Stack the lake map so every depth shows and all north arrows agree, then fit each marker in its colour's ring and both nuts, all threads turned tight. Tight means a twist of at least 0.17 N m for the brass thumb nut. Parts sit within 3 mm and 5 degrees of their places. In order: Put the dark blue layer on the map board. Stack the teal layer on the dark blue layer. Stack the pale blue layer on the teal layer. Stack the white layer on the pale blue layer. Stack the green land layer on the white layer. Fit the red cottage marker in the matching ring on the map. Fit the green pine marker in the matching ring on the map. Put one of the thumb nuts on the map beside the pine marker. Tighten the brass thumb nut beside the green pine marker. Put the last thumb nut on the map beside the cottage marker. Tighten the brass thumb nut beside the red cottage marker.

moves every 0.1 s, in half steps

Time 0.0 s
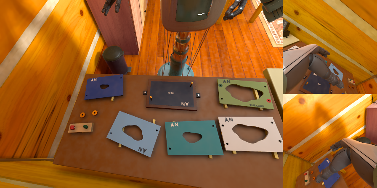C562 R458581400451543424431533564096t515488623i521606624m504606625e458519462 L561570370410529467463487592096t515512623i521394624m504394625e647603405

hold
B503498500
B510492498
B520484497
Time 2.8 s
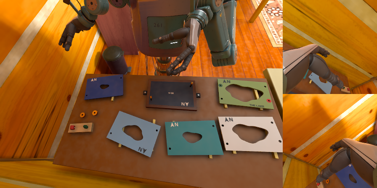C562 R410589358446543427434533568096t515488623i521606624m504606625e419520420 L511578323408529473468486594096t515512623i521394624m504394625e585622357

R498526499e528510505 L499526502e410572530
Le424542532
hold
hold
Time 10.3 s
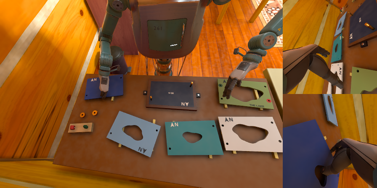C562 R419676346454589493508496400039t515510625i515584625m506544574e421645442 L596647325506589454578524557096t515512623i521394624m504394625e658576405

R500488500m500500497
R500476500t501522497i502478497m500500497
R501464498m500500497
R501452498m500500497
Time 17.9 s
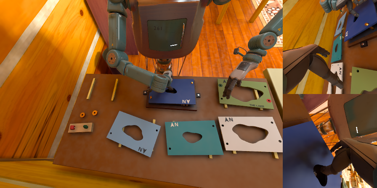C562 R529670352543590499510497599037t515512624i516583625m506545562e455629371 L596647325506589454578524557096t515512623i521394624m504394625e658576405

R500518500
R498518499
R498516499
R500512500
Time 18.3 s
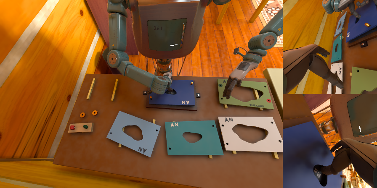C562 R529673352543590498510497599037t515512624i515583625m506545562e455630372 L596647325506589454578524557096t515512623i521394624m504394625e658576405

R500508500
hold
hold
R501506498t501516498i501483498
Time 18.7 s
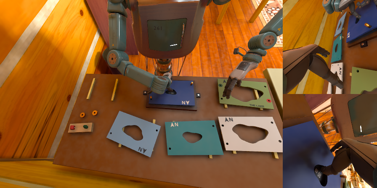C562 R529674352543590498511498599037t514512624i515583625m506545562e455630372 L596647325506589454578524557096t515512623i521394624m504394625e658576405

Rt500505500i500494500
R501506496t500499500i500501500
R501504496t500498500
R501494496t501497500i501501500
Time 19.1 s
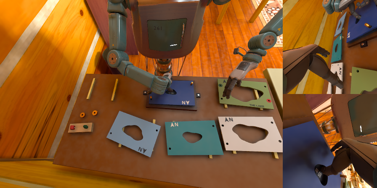C562 R529674352543590498511498599040t513511624i515587625m506545562e455630372 L596647325506589454578524557096t515512623i521394624m504394625e658576405

R501478498t501496500i501501500
R501452498t500495500i500502500
R500436500i500502500e489472480
R500444500t501497500i499500500m500499505e485466478
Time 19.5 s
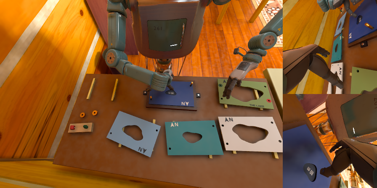C562 R529664352543590498510497599046t514506624i515589625m506545563e454627369 L596647325506589454578524557096t515512623i521394624m504394625e658576405

R500464500i500499500m500499506e489474485
R500482500t501500500m500500507
Rm500500506
Rm500500505
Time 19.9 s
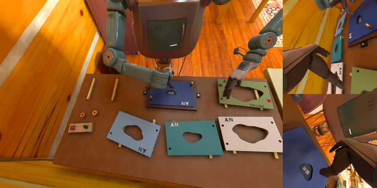C562 R529660352543590498510497599045t515506624i515588625m506544570e453623367 L596647325506589454578524557096t515512623i521394624m504394625e658576405

Rm500500504
Rm500500502
Li499500500m500507500
Li497500500m500533494
Li495500500m501555473
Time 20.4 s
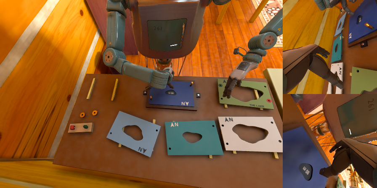C562 R529660352543590498510497599045t515506624i515588625m506544574e453623367 L596647325506589454578524557096t515512623i521394624m504399625e658576405

Li495500500m502550457
Lm502527461
hold
Lm500503492
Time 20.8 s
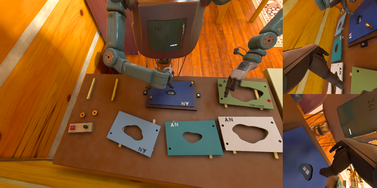C562 R529660352543590498510497599045t515506624i515588625m506544574e453623367 L596647325506589454578524557072t515512623i515395624m506456582e658576405

Lm500501495
Lm500500496
hold
L498500499t500497501i500508502
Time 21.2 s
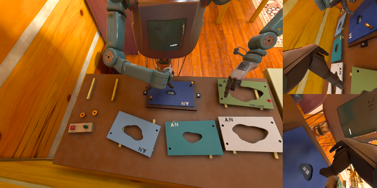C562 R529660352543590498510497599045t515506624i515588625m506544574e453623367 L596647325506589454578524557072t515512623i515395624m506457575e658576405

R494496498502504501500 L493502494500498500500t500492502i500514502
R488492499504508501500 L487504488502494501500t500489501i500516501
R476484498503516503500 L476508479504486499500t500488501i500511500e498614501
R466478497505524505500 L470510474509478498500t500490500i500503500e482682506
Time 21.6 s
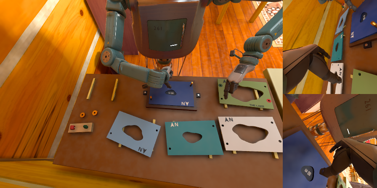C562 R525658351541591497519495598045t515506624i515588625m506544574e450623368 L593649322510590457574523564050t515499625i515412625m506457574e658587405

R453470496506534508500 L453510467511474497500t500498500i500504500e447704474
R441468495506540508500 L437506457512470493500i500501500
R427470494504550509500 L422502443513462491500t500497500
R419476493500560508500 L413498436513454489500t500497500
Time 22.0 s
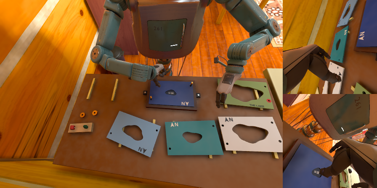C562 R514652350534593489545494589045t515506624i515588625m506544574e435622373 L582650314521592468560514579048t515498625i515414626m506457574e642625392

R415484494494564507500 L409496435512452487500
R415492494490564506500 L410498433510452484500i500502500
R415496494487564503500 L410506433506452483500t500485500i501516499m500500498
R415496494484564500500 L414514434505452481500t500501500i500499500m500500499
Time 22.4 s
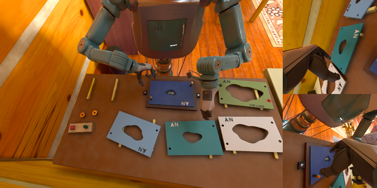C562 R493650348518593467585502553045t515506624i515588625m506544574e414620388 L561650299540591488526501596034t515489625i516422625m506456573e609634367

R410496495487566495500e414468602 L424532443503458480500t500501499m500500501
R409498493490566491500e423458606 L436552452500466484500m500500501
R407498490497564489500 L454564463497474487500
R407498490502564486500 L470566474496482491500
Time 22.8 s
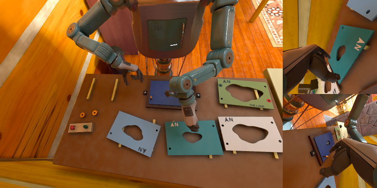C562 R475649346507590457599499514045t515506624i515588625m506544574e398612410 L550658291551586499505498600043t515493624i515413626m506457574e583630359

R406500488504566485500 L482556483498490493500
R406500488504564485500 L492538490499494496500
R406500488502564484500 L499518496
R408500489500564485500 L501508498
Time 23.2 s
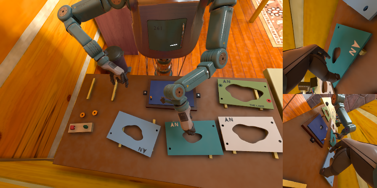C562 R452649344495591458591487461045t515506624i515588625m506544574e390598426 L547666288555584501499499600043t515493624i515413626m506457574e576629359

R416498491497558489500
R428496492494550490500
R444496494492542492500
R456496495491532494500
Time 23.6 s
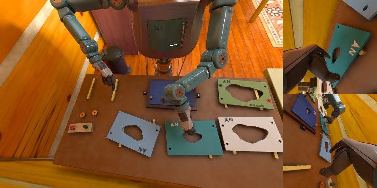C562 R438648342487590458572479433045t515506624i515588625m506544574e389584433 L547666288555584501499499600043t515493624i515413626m506457574e576629359

R470496496493522494500
R480496497495514497500
hold
hold
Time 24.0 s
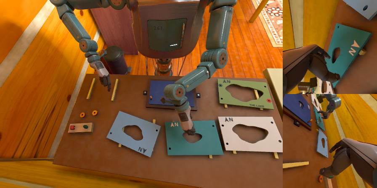C562 R434647342485589456565475428045t515506624i515588625m506544574e389581435 L547666288554584501499499600043t515493624i515413626m506457574e576629359

hold
L500510500
L500524500
L498536499
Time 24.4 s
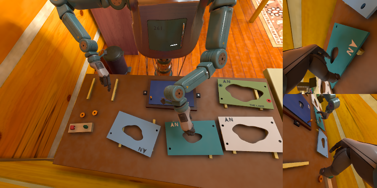C562 R434647342485589456565475428045t515506624i515588625m506544574e389581435 L547670288555584501499499600043t515493624i515413626m506457574e576630360

L498540499499498502500
L499534502
L499524502
L500512500
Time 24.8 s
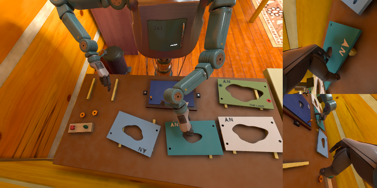C562 R434647342485589456565475428045t515506624i515588625m506544574e389581435 L547676288554584501498499600043t515493624i515413626m506457574e575632361

hold
hold
L500500500500502500500t500496500i500502500
L500500500501502498500t500494500i500504500
Lt500494500i500504500
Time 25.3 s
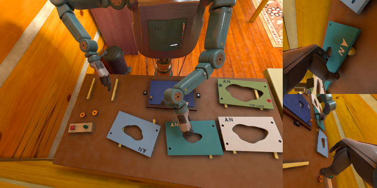C562 R434647342485589456565475428045t515506624i515588625m506544574e389581434 L547676288555584501499499600038t515489624i515416626m506457574e575632361

Lt500496500i500504500
hold
Lt500490499i501511499m500500498
L500494500t501481498i502519498m500500497
L500488500t501479497i501521497m500500497
L501476498t501478497i501522497m500500497
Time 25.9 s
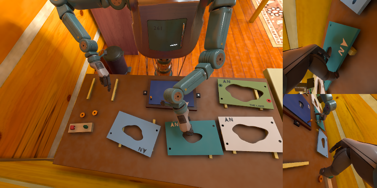C562 R434648342485589456565475428045t515506624i515588625m506544574e389581434 L547675288555584501499499600035t515487624i516418625m506456572e575632361

L501464498t502478497m500500497
L500452500m500500497
L500448500m500500497
L500458500
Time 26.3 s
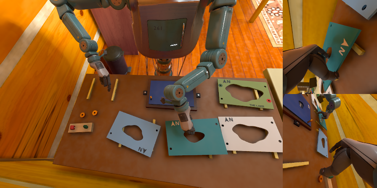C562 R434648342485589456565475428045t515506624i515588625m506544574e389581435 L547666288554584501499499600035t515487624i515418625m506456568e576630359

L500474500m500500497e507490489
L500488500
Lm500500497
hold
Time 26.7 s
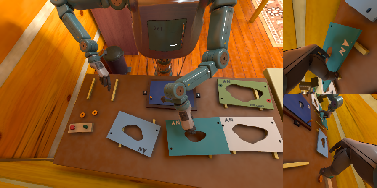C562 R434648342485589456565475428045t515506624i515588625m506544574e389581435 L547663288555584501499499600035t515487624i515418625m506456565e577628358

hold
L498496501500504500500m500499499
L497492505500512500500
L495488511500522500500
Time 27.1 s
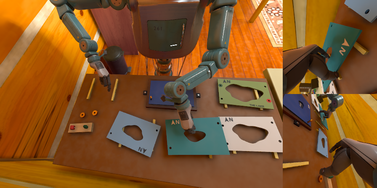C562 R434648342485589456565475428045t515506624i515588625m506544574e389581435 L547662288555584499503499600035t515487624i515418625m506456563e578629358

L494484517499530502500
L493480521501538502500
L490476522504546501500
L490478522504550501500
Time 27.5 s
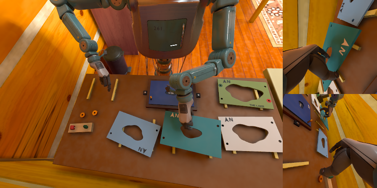C562 R434648342485589456565475428045t515506624i515588625m506544574e389581435 L545659292552584488526498597035t515487624i515418625m506455563e587631360

L490480522502550501500
L492484525501548502500
L492490525501548502500
L492494523501550502500
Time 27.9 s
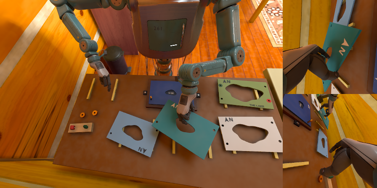C562 R434648342485589456565475428045t515506624i515588625m506544574e389581435 L542655297542585469562497578035t515487624i515418625m506455563e599632362

L492496523502550501500e552488507
L492496523504548501500
L492496523503548503500
L491496520501550502500
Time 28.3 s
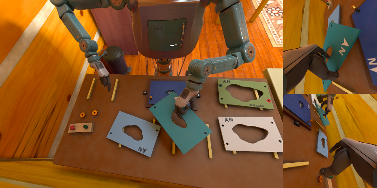C562 R434648342485589456565475428045t515506624i515588625m506544574e389581435 L540654301528586458586497550035t515487624i515418625m506455563e609630364

L493496521501550502500
L493496521502550501500
L493496521502550501500
L493498521501548502500
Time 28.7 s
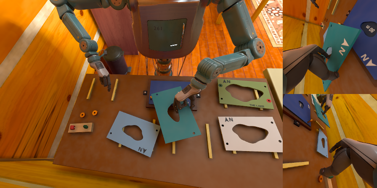C562 R434648342485589456565475428045t515506624i515588625m506544574e389581435 L538653305511587451599497515035t515487624i515418625m506455563e617626365

L493498519503548503500
L493500519502550501500
L493500519501550502500
L493502521501550502500
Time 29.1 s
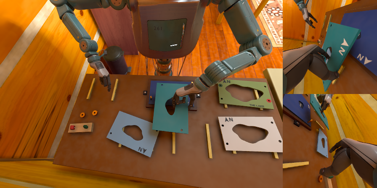C562 R434648342485589456565475428045t515506624i515588625m506544574e389581435 L536653309494587451599497484035t515487624i515418625m506455563e620622364

L493500519502550501500
L491502518502550501500
L491502518502550501500
L491502518501550502500
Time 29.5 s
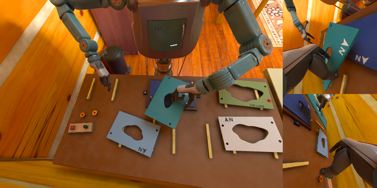C562 R434648342485589456565475428045t515506624i515588625m506544574e389581435 L533654313477588458586499450035t515487624i515418625m506455563e618621362

L491502518501550502500
L491502518500550500500
L491502518500550500500
L490502516500550500500
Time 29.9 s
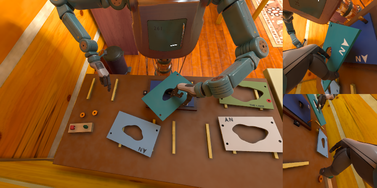C562 R434648342485589456565475428045t515506624i515588625m506544574e389581435 L531654318461587471559500419035t515487624i515418625m506455563e611620358

L490502516500550500500
L490506516502550501500
L490510516502550501500
L490516516499550502500
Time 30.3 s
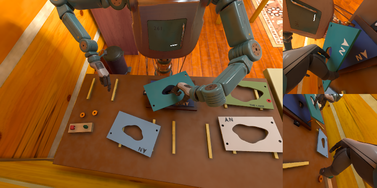C562 R434648342485589456565475428045t515506624i515588625m506544574e389581435 L529655322453587486530500405035t515487624i515418625m506455563e601618353

L490520516499548502500
L490522514500542500500
L491520512500536500500
L494514509500524500500
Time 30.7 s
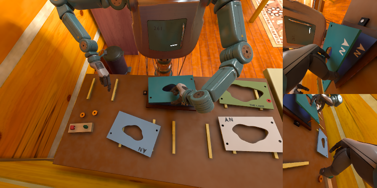C562 R434648342485589456565475428045t515506624i515588625m506544574e389581435 L526660326450587504493500400035t515487624i515418625m506455563e591617351

L497510505500514500500
L499504502501506498500
hold
Lt500478496i502522497
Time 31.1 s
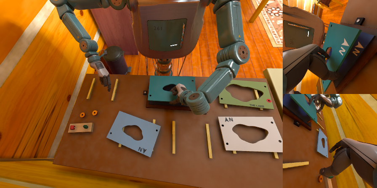C562 R434648342485589456565475428045t515506624i515588625m506544574e389581435 L526661327451587507487501401035t515487624i515418625m506455563e589616351

L500500500500500500500
hold
hold
L502502501
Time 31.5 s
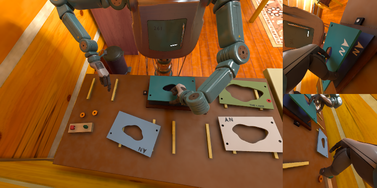C562 R434648342485589456565475428045t515506624i515588625m506544574e389581435 L526661327451587507487500401035t514486624i515418625m506455563e589616351

L502506501499500502500
L502510501
L502508501499500504500
L502506501
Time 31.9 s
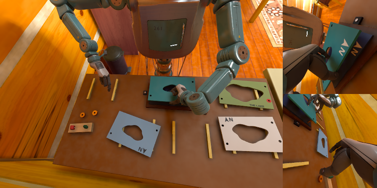C562 R434648342485589456565475428045t515506624i515588625m506544574e389581435 L526663327450586506487499401035t514486624i515418626m506455563e589617351

L502504501
Lt503479497
L502504501
L499504502
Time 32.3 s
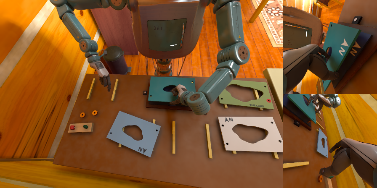C562 R434648342485589456565475428045t515506624i515588625m506544574e389581435 L526664327449586506487499401035t515486624i515418626m506455563e590618351

hold
L498502501
L498502499
hold
